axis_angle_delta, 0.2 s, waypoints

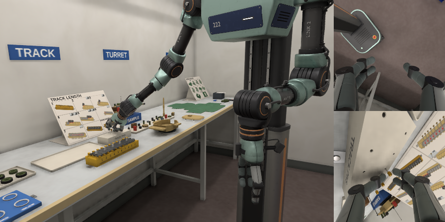R 297 -727 67, 8 -77 -63, 71 -41 58, 14, tips 0 -16 146, 12 15 146, -12 15 147. L 334 234 103, -4 1 -100, 65 76 -2, 62, tips 0 40 146, 12 -39 147, -12 -39 147. Base. Camera 861 568 441, -59 -78 -20, -80 61 -3

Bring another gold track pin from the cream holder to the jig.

right position: -0.1 -0.2 0.0; gripper: 1.3; thumb: 0.0 0.0 0.0; index: 0.0 0.0 0.0; middle: 0.0 0.0 0.0
left position: 0.0 0.0 0.0; rotation: -1.00 0.02 -0.03 0.1; gripper: 6.1; thumb: 0.0 0.0 0.0; index: 0.0 0.1 0.0; middle: 0.0 0.0 0.0
base: 0.0 0.0 0.0
